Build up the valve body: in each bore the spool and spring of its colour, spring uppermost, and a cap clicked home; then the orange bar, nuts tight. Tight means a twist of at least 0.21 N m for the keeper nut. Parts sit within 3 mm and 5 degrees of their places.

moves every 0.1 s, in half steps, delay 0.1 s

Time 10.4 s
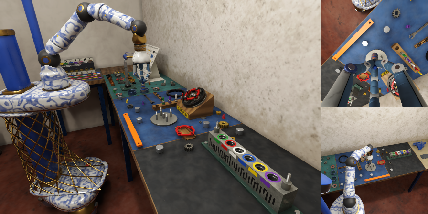C524 R472568495500600500577500564005t500491646i509505646m490506646e402487530

hold
hold
R500500500 B502498500
B505496500
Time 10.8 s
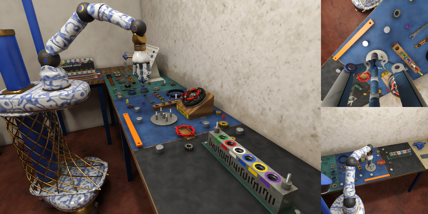C524 R472568495500600500577500564005t500491646i509505646m490506646e402487530

B510493500
B514489500
B517486500
B520483500
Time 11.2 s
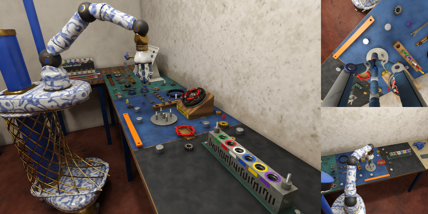C524 R477568491500600500577500564005t500491646i509505646m490506646e407487525

Ri487493492m514492491 B525480500
B528477500
B531475499
B534473499
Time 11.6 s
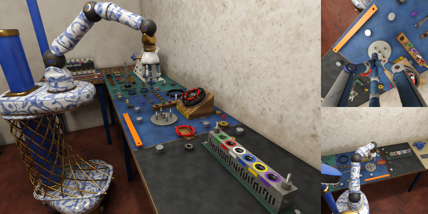C524 R488569483500600500577500564005t500491646i509505646m490505646e419487517

B537471500
B539469500
B541467500
B543466499
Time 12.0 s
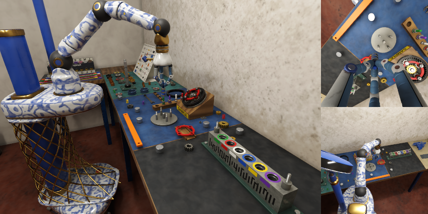C524 R503568471500600500577500564005t500491646i509505646m491505646e435487504

B544464500
B545464500
B546463500
B546463499
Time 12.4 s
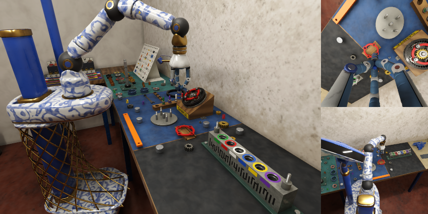C524 R522568456500600500577500564005t500491646i509505646m491505646e455487490

B547462499
B547462499
B546463500
B545465500
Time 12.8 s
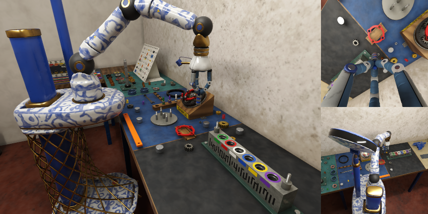C524 R543569441500600500577500564005t500491646i509505646m491505646e475487474

B543466500
B541467499
B540467500
B538469500
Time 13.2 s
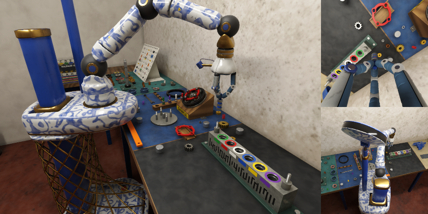C524 R561568427500600500577500564005t500491646i509505646m491505646e493487461

B535472500
B532475499
B529477500
B526479500
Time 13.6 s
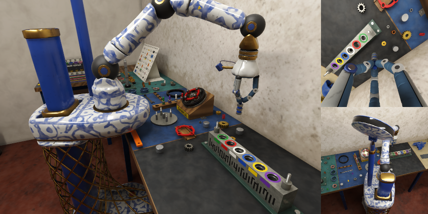C524 R575568416500600500577500564005t500491646i509505646m491505646e507487450

B523481500
B519485499
B515488500
B511491500
